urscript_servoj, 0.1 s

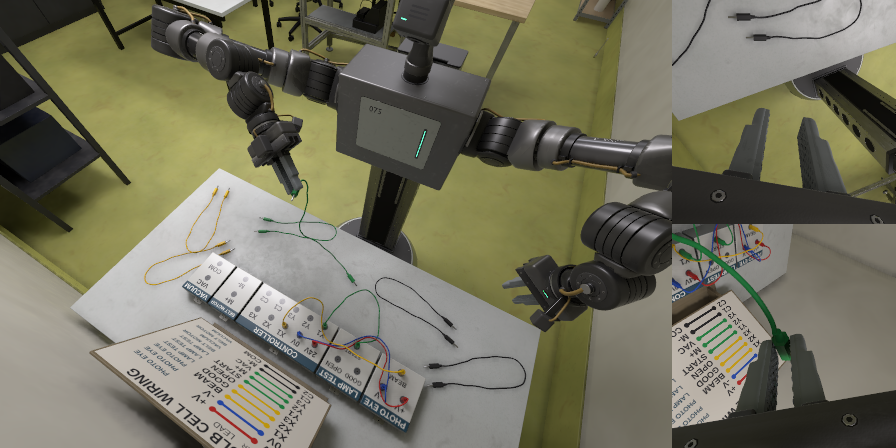R joints 127 55 -96 137 -38 -1 3, 459 -115 450, 47 74 -49, -29 65 70, 12. L joints 146 53 -136 110 -80 45 105, 407 394 335, -19 -20 -96, -50 -82 27, 26. Torso joints 740. Base. Camera 787 137 946, -49 -22 -84, -45 89 3
servoj([2.2123, 0.9529, -1.6690, 2.3867, -0.6683, -0.0243, 0.0460]) # right
rq_move(227) # right
servoj([2.5451, 0.9185, -2.3809, 1.9194, -1.4005, 0.7913, 1.8392]) # left
rq_move(196) # left
set_torso([0.740])
set_base([0.000, 0.000, 0.0000])

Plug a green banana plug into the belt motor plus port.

servoj([2.1296, 1.0117, -1.7268, 2.3946, -0.6785, -0.1138, 0.2729]) # right
rq_move(255) # right
servoj([2.5453, 0.9188, -2.3824, 1.9177, -1.4016, 0.7913, 1.8360]) # left
